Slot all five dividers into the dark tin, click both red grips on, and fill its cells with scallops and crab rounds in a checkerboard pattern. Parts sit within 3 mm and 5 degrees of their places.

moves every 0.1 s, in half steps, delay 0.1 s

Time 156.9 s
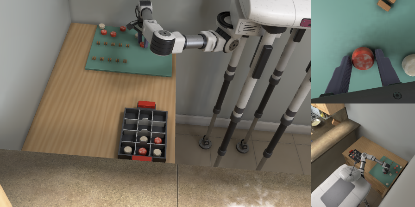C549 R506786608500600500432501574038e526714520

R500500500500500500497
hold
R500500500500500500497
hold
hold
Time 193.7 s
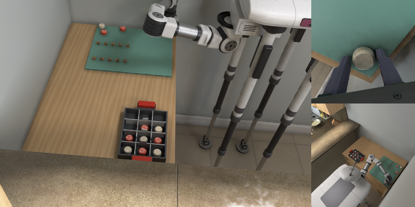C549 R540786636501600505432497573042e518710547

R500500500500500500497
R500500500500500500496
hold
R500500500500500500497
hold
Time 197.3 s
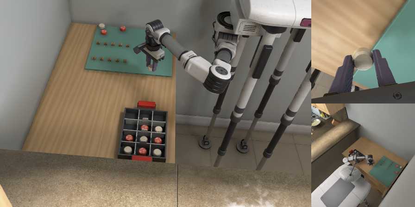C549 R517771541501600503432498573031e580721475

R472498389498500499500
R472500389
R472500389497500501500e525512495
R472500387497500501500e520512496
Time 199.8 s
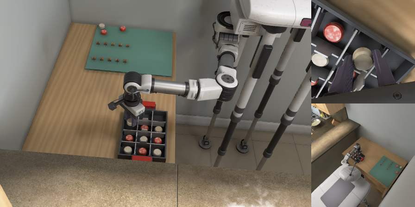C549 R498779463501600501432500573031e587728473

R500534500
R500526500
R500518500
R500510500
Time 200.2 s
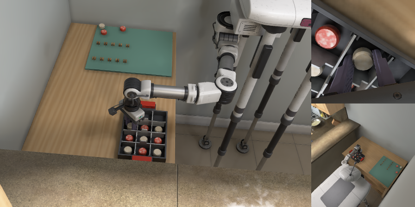C549 R498786464501600501432500573031e588732472

R500504500500500500504
hold
hold
hold
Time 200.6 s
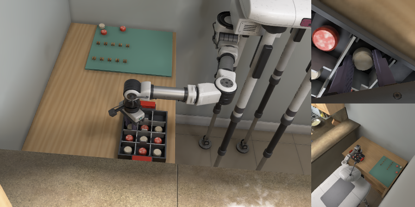C549 R498787464501600501432500573031e588732472

hold
hold
R500492500
R500480500
R500460500
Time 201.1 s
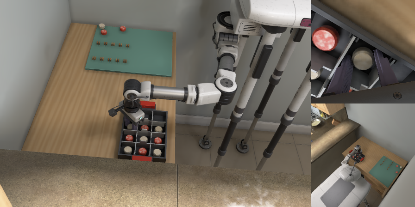C549 R498787464501600501432500573035e588731472

R499446502
R498438508
R494438519
R488452545
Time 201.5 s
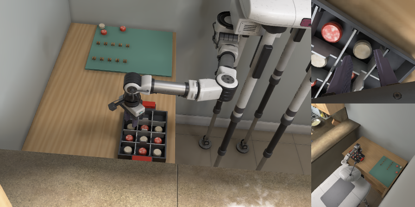C549 R498777464501600501432500573035e587727473

R481470569500500500507
R473488592
R472498604e464504508
R469502614e459504510
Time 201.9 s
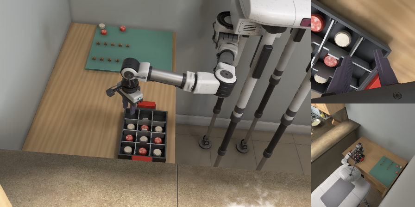C549 R494770476501600500432500573035e584723474

R469504614
R469502614
R469502614
R469502614
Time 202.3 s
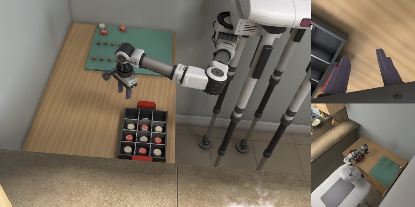C549 R488770499501600500432501573042e575723476

R469504614
R469504614
R469504614
R469502614
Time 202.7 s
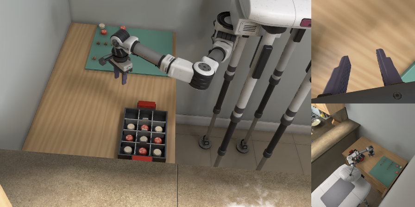C549 R481771525501600500432501573042e559721484

R468502611e426502548
R468502611e427504553
R467502613
R469502614
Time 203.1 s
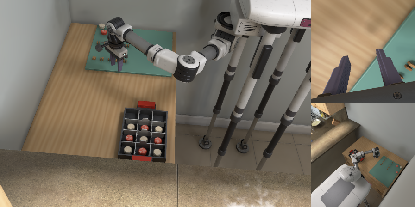C549 R476772545501600500432501573042e548722492

R469502614
R469502612
R468502611
R467502613499500502500
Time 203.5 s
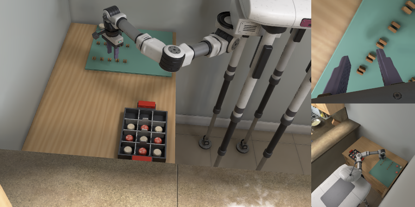C549 R469772568501600500432501573042e534721505

R467502613
R467502613
R468502611
R467502613
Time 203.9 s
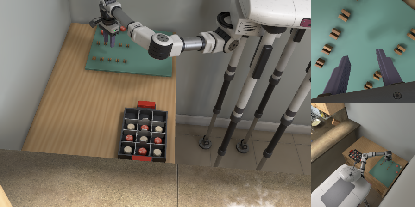C549 R463773591501600499432501573042e523720524

R467500613
R467502613
R469504608
R473514592
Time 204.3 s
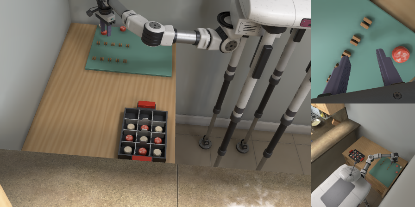C549 R457773614501600499432502573042e516721546

R477522573
R484532545499500502500
R491534522
R498528508
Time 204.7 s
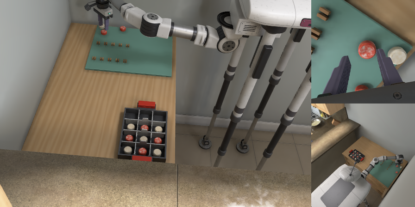C549 R452778629501600498432502573042e514724565

R499516502
hold
hold
hold
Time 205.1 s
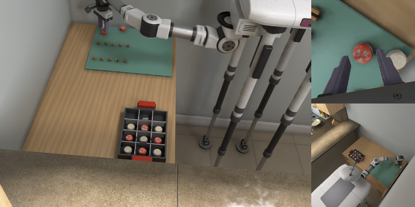C549 R452781630501600499432502573042e514725565

R500502500
R500506500
R502510501
R502512501
R502512501
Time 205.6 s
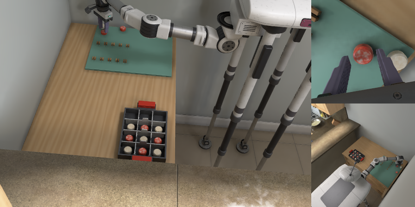C549 R452782630501600499432502573042e514726565

R500512500
R500512500
R500510500
R500510500
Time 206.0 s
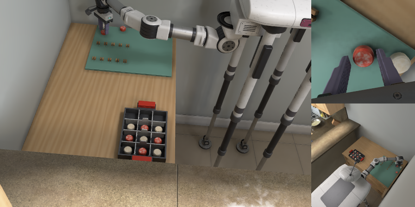C549 R452784630501600499432502573042e514727564

R500510500
R500508500
R500504500
hold
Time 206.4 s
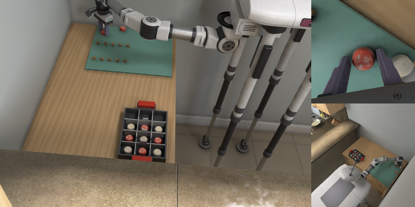C549 R452786630501600499432502573042e514728564

R500500500500500500497
hold
R500500500500500500496
hold
R500500500500500500497
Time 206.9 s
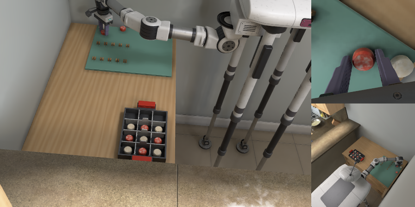C549 R452787630501600499432502573038e514728564

hold
R500500500500500500497
hold
R500500500500500500497
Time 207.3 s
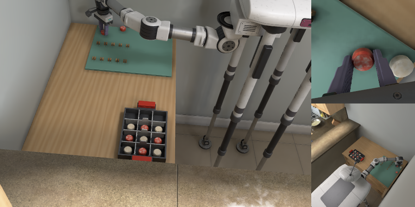C549 R452787630501600498432502573032e514728564

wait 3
R500492500
R500480500
R500460500
R503446497
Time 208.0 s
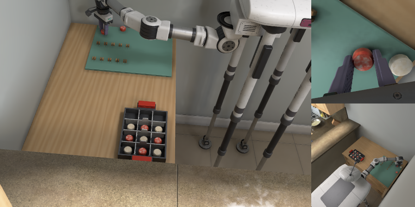C549 R452785630501600499432502573031e514727564

R509440486
R516446469
R528462444e504486428
R539480422
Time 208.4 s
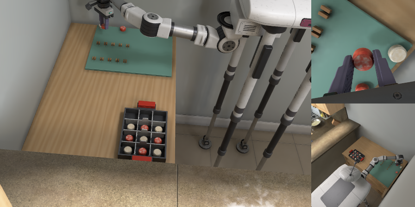C549 R454774627500600499432501573031e514721561

R549494404
R553498397501500498500
R556500394
R555502391
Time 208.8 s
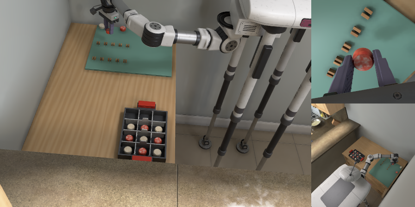C549 R464771607500600499432501573031e519720532

R555502391
R554502393
R556502394
R556502394
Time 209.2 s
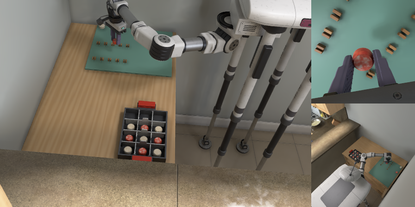C549 R473771588500600499432501573031e527719516

R554500393
R554500393501500498500e577512415
R554500393
R554502393
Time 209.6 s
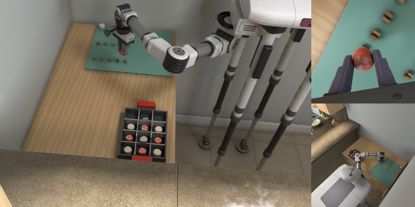C549 R484771567500600499432500573031e542720497

R553500395
R553500395
R553500395501500498500
R552500395
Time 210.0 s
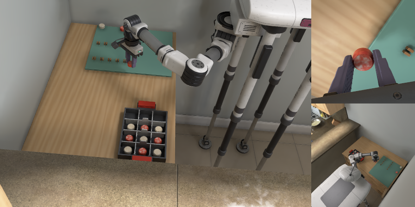C549 R494771545500600500432500573031e560722483

R552498395e596516461
R552498395
R553500395
R552500395
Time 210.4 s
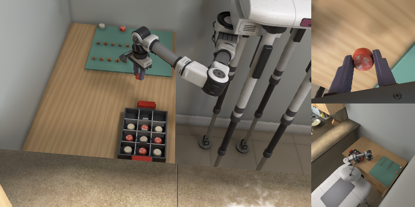C549 R505771524501600500432500573031e580724475

R552500395
R552498395
R552500395e591492497
R552500395e585476503
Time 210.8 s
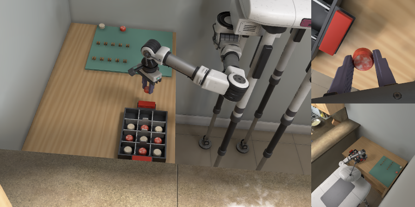C549 R516771503501600501432500573031e599726471

R550504400
R544508411
R531514432
R521518454
